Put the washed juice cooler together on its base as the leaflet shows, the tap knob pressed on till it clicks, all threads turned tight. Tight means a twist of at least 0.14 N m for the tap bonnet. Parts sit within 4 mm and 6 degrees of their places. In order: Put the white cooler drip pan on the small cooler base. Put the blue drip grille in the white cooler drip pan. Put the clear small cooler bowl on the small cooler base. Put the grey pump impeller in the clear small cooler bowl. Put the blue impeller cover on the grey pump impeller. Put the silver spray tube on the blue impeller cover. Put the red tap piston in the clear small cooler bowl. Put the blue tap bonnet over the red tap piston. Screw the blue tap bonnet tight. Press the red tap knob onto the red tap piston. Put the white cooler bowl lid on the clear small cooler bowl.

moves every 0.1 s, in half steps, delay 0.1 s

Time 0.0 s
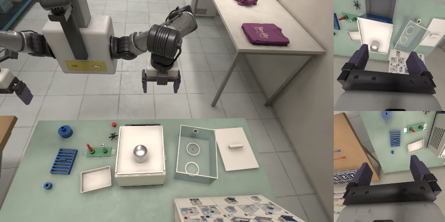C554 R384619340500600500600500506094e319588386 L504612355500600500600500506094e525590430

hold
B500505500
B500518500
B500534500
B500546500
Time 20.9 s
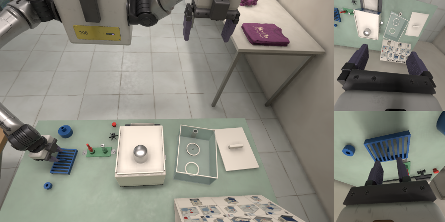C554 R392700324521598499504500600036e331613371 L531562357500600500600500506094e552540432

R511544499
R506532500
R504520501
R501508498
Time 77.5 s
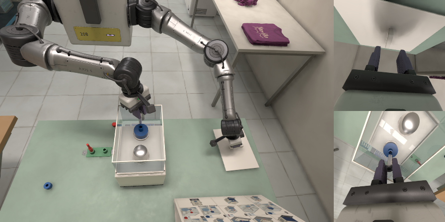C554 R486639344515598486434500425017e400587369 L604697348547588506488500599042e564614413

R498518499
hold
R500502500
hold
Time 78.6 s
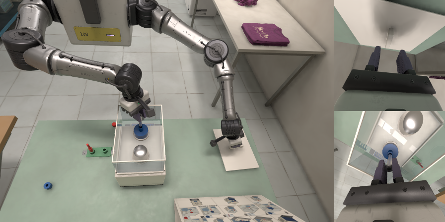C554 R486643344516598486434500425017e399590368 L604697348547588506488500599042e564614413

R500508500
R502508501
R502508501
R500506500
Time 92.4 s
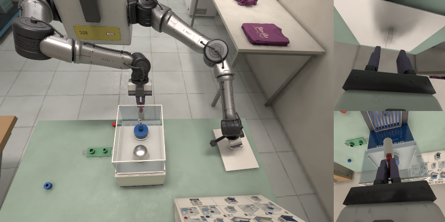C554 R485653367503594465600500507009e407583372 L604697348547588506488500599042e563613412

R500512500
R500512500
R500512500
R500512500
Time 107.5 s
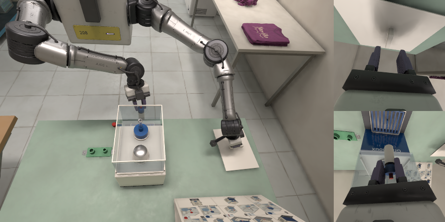C554 R484659368512594468594500533026e403585370 L604697348547588506488500599042e563613412

R510504501500578500500
R508504499500578500500
R508504499500572500500e534538513
R506502500500548500500
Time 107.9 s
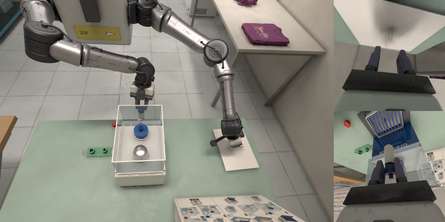C554 R486659368493594467598500479026e413587374 L604697348547588506488500599042e563613412

hold
hold
hold
R500502500500500500510
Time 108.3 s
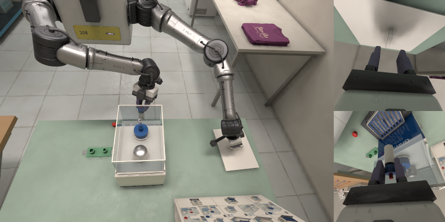C554 R486659368486594468591500459026e415591375 L604697348547588506488500599042e563613412

R500502500500500500509
hold
hold
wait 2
R499500510505496497500
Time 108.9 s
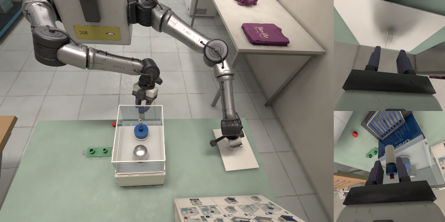C554 R486659368486594469591500459035e415591375 L604697348547588506488500599042e563613412

R499500528515490495500
R498500536519478493500
R496500526515468495500
R493498515511454496500
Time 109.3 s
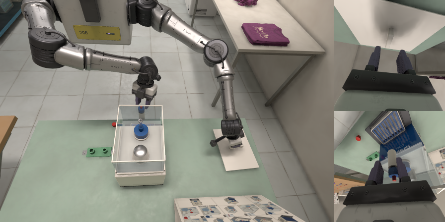C554 R486659372492597476594500467035e412592373 L604697348547588506488500599042e563613412

R491496511511440499500
R490496512513430500500
R490496512511428502500
R488496511513426503500
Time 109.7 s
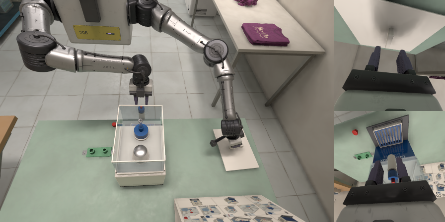C554 R484658375502599483600500509035e405593370 L604697348547588506488500599042e563613412

R487496512512426505500e478502492
R487496510509428505500
R489498504506428505500
R491500498506428505500
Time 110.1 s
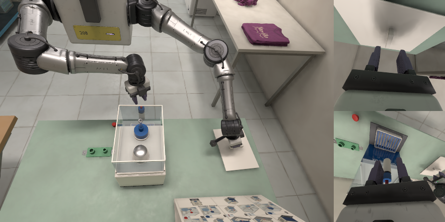C554 R482657378505600493580500560035e400594368 L604697348547588506488500599042e563613412

R494500495503428505500
R494500492503428505500e496500499
R494500492502426507500e500500500
R494500492500432506500
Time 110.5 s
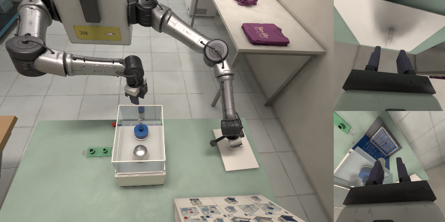C554 R480657377503600499537500593035e399596367 L604697348547588506488500599042e563613412

R495500496500440503500
R497500492500460503500
R500500484500482503500
R516500485500496500500
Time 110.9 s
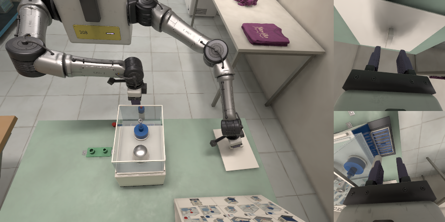C554 R479657375500600500495500600035e399597367 L604697348547588506488500599042e563613412

R532500493
R547500498e541498517
R555500497
R543498502
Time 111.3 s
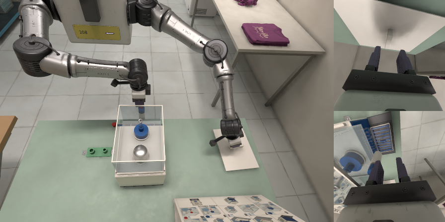C554 R484658374500600501493499600034e404597369 L604697349547588506488500599042e563613412

R518498510
R478498510
R435500505
R431500494
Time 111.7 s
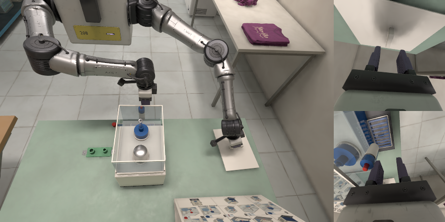C554 R488657376500600500493500600035e407597371 L605697348547588506488500599042e563613412

R466500481
R509500484
R535500496
R548500499e544502517
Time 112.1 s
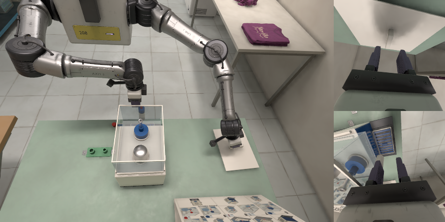C554 R479657374500600500494500600034e399597368 L604697348547588506488500599042e563613412

R552500497e548498520
R541500501
R518498510
R481498510
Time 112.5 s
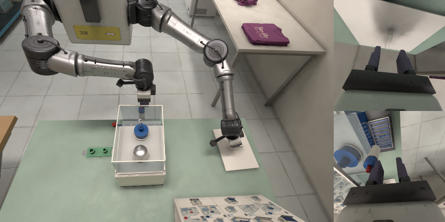C554 R489658375500600501494499600034e408597371 L604697349547588506488500599042e563613412

R438500505
R433502492
R466500484
R507500485
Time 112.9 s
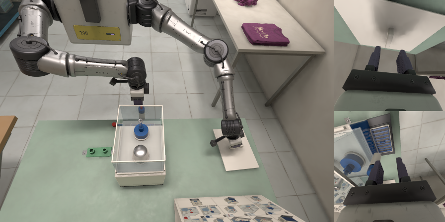C554 R480657375500600500494500600035e400596368 L604697348547588506488500599042e563613412

R535500493
R549500498
R552500497
R541500501
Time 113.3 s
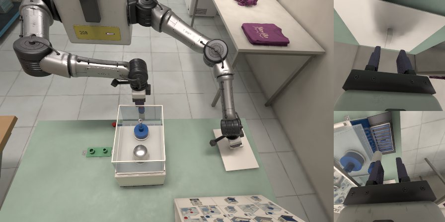C554 R484657374500600501493499600034e404598369 L604697349547588506488500599042e563613413

R518498510e519490508
R481498510e485486493
R436500503
R431502494
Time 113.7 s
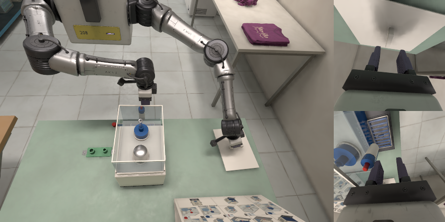C554 R488657376500600500494500600035e407597371 L605697348547588506488500599042e563613412

R466500484
R509500484
R535500493
R548500496
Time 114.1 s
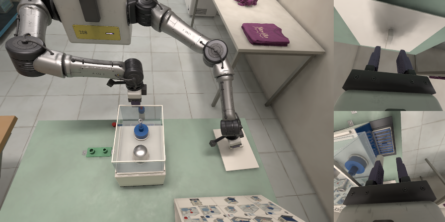C554 R479657374500600501493499600033e399596368 L604697348547588506488500599042e563613412

R552500497
R541498501
R519498508
R505498512
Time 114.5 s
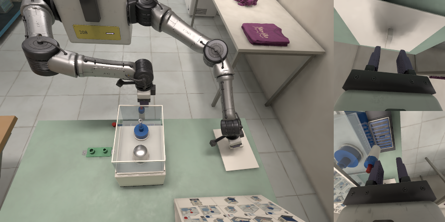C554 R489658375500600501494499600034e408598371 L604697349547588506488500599042e563613412

R498500509
hold
hold
hold
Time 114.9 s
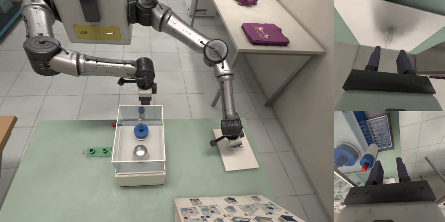C554 R489657376500600500494500600035e409598371 L604697348547588506488500599042e563613412

R460500497e463488484
R426500494
R442500485
R486500483
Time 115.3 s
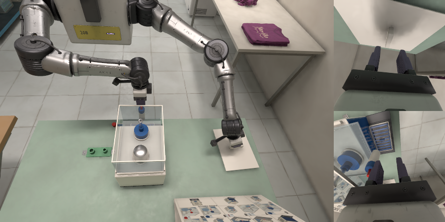C554 R482657376500600500494500600035e401596368 L605697349547588506488500599042e563613412

R523500491
R543500500
R560502501
R571502503
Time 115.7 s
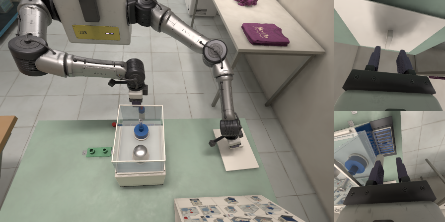C554 R480657374498600500495500600033e402596368 L603698349547588506488500599042e563613412

R566504509
R529502512500500497500
R492500512500520494500e488492495
R482502508499544492500
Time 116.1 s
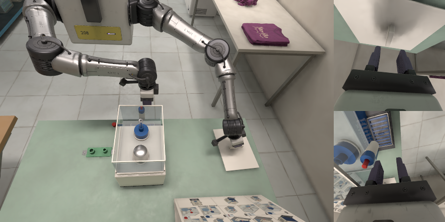C554 R491657376500600500495500600035e409598372 L607696349547588506488500599042e563613413

R489500507498562490500
R498498506498572487500
R494500500495572488500
R487504497493568489500e484486494
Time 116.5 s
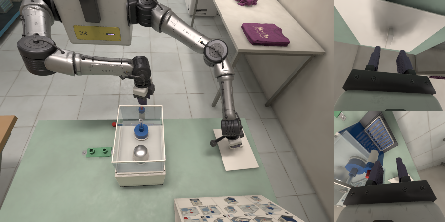C554 R488657377507600497537500593035e405597370 L605697348547588506488500599042e563613413

R485506487491570489500
R484506479489574488500
R487506478488568490500
R487508478488556492500
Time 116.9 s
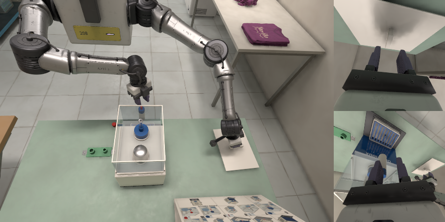C554 R485658375511598485579500561035e401594368 L604697348547588506488500599042e563614413

R495508469487534494500
R503508463485514493500
R505506473
R501502490496500499500
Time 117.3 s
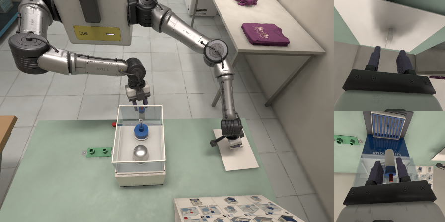C554 R484660368511596473593500537035e401594368 L604697348547588506488500599042e563614413

hold
hold
R500500500500500500466
hold
hold
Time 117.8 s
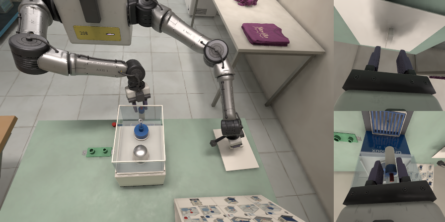C554 R484660367511595471593500537035e401594368 L604697348547588506488500599042e563614413

hold
hold
hold
hold
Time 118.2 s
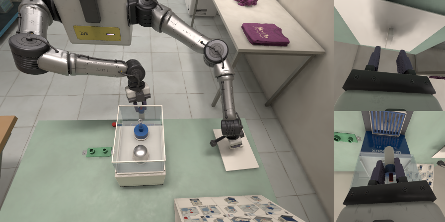C554 R484660367512595471593500537026e401594368 L604697348547588506488500599042e563614413

hold
R500500500500510500500
R503500500500520500500e512494505
R503500500500528500500
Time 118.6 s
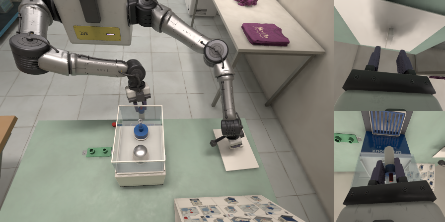C554 R484660367511595471594500534026e401594368 L604697348547588506488500599042e563614413

R503500500500530500500
R501500498500520500500
hold
hold
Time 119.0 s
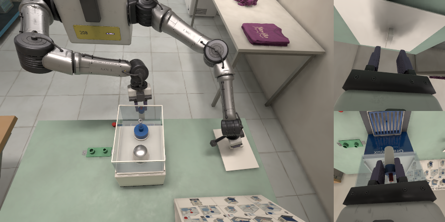C554 R485660367506595470598500520027e404594369 L604697348547588506488500599042e563613412

R500500500500518500500
R503500500500534500500
R503500500500536500500
R503500500500530500500
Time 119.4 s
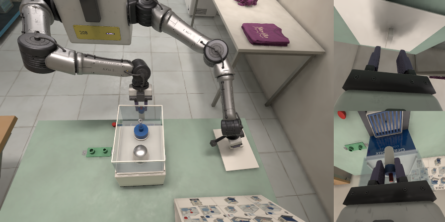C554 R485660367502595469600500505027e406595370 L604697348547588506488500599042e563613412

R501500498500518500500
R500500500
hold
hold
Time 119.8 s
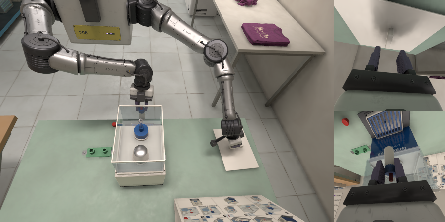C554 R485660367498595469600500495026e408595371 L604697348547588506488500599042e563613412

R501500498500518500500
R504500498500534500500e521498510
R504500498500536500500
R503500500500530500500
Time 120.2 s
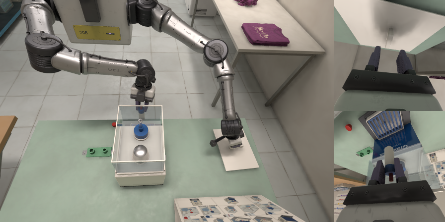C554 R486660367494595470598500479025e410595372 L604697348547588506488500599042e563613412

R500500500500520500500
hold
hold
R498500499500506500510
R498500499500506500509
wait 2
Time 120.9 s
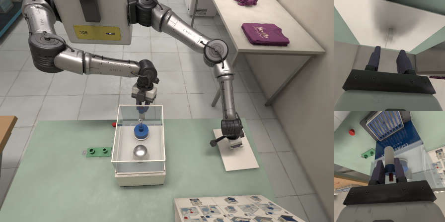C554 R486660367491595471596500471025e412596373 L604697348547588506488500599042e563613412

hold
hold
R502500504
R499492523
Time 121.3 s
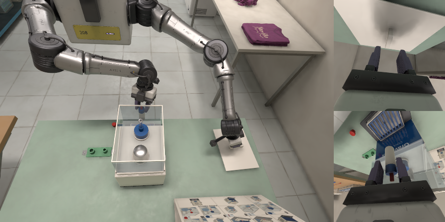C554 R486660367490595471595500469035e412596373 L604697348547588506488500599042e563613412

R495486546
R483488559
R470498566
R445520561499504502500e474494488
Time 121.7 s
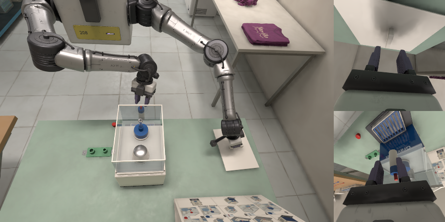C554 R484658376491595471595500469034e411594373 L604697348547588506488500599042e563613412

R426540552499506502500
R415558541499508502500
R414568529499510502500
R419578515499510502500
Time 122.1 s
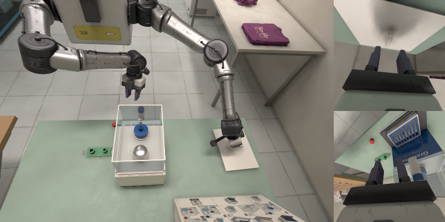C554 R470666387489595469594500465034e404596369 L604697348547588506488500599042e563613412

R428584504499510502500e461544487
R436590495499510502500e465546491
R445592487500508500500e460566495
R460584482500506500500e459578499
